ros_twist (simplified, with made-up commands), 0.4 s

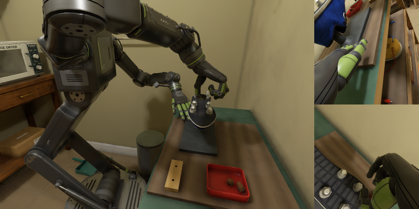R 510 -231 192, 0 -1 -100, 100 -2 0, 12, tips 18 28 106, 18 66 108, 7 43 74, -10 40 66, -21 39 59. L 430 38 -4, 5 -15 -99, -31 94 -16, 29, tips 56 -104 74, 26 -141 101, 4 -153 102, -18 -145 97, -40 -123 85. Base. Camera 364 -771 400, -5 92 -38, 100 5 -2

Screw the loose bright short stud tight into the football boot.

right_twist: {linear: {x: 0.000, y: 0.000, z: 0.009}, angular: {x: 0.00, y: -0.02, z: 1.41}}
right_gripper: {position: 0.012}
right_thumb: {thumb_x: 0.000, thumb_y: 0.000, thumb_z: 0.000}
right_index: {index_x: 0.000, index_y: 0.000, index_z: 0.000}
right_middle: {middle_x: 0.000, middle_y: 0.000, middle_z: 0.000}
right_ring: {ring_x: 0.000, ring_y: 0.000, ring_z: 0.000}
right_little: {little_x: 0.000, little_y: 0.000, little_z: 0.000}
left_twist: {linear: {x: 0.000, y: 0.000, z: 0.000}, angular: {x: 0.00, y: 0.00, z: 0.00}}
left_gripper: {position: 0.014}
left_thumb: {thumb_x: 0.000, thumb_y: 0.000, thumb_z: 0.000}
left_index: {index_x: 0.000, index_y: 0.000, index_z: 0.000}
left_middle: {middle_x: 0.000, middle_y: 0.000, middle_z: 0.000}
left_ring: {ring_x: 0.000, ring_y: 0.000, ring_z: 0.000}
left_little: {little_x: 0.000, little_y: 0.000, little_z: 0.000}
cmd_vel: {linear: {x: 0.000, y: 0.000}, angular: {z: 0.000}}
